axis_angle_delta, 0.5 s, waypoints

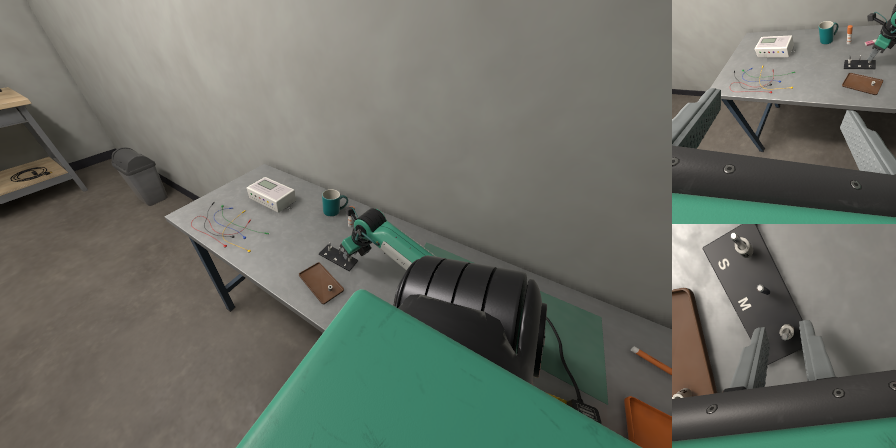R 413 -598 49, 35 -11 -93, -29 -96 0, 29. L 538 79 504, 33 -87 -37, -91 -19 -37, 110. Camera 103 -70 728, 43 -61 -66, -82 -58 0

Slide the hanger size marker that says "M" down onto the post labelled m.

right position: -0.9 8.3 3.3; rotation: 0.00 0.01 1.00 8.7
left position: 0.0 0.0 0.0; rotation: -0.54 -0.84 0.09 0.1
